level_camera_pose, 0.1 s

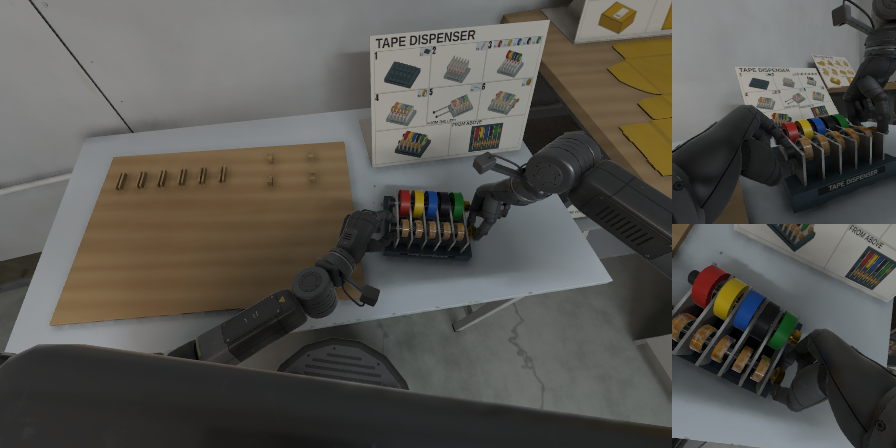R 292 556 308, -17 88 -44, 7 45 89, 13, tips 15 27 124, 15 65 126, 7 45 63, -10 42 56, -22 41 51. L 114 556 313, 70 58 41, -5 62 -79, 11, tips 15 -29 124, 16 -63 126, 7 -45 63, -10 -43 56, -22 -42 51. Base. Head 7 58. Camera 621, -1 87 50, 100 1 0
R573639327483588456507545589013t500500500i500500500m500500500r500500500l500500500 L528639328570558541495562421011t500500500i500500500m500500500r500500500l500500500 B500500500 E500500

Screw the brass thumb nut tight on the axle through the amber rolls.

R573639327484595474508527596016t500498500i500502500m500499501l501499501 L528639329569567527494542410013t500502500i500499500 E499500
